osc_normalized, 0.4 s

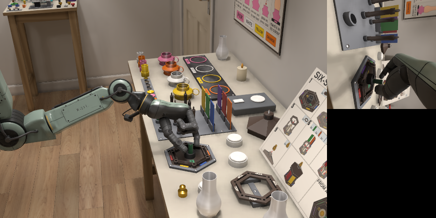R 610 -220 900, 12 -76 -64, 99 7 11, 13, tips 20 33 148, 21 78 150, 9 53 79, -13 50 72. Base. Camera 132 -1091 1556, 36 80 -47, 90 -43 -3

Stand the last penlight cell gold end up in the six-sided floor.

[-0.001, 0.058, 0.397, 0.183, -0.042, -0.130, 0.80, -0.001, 0.011, 0.000, 0.000, 0.000, 0.000, -0.006, -0.003, 0.024, 0.000, -0.004, 0.021, 0.000, 0.000, 0.000]
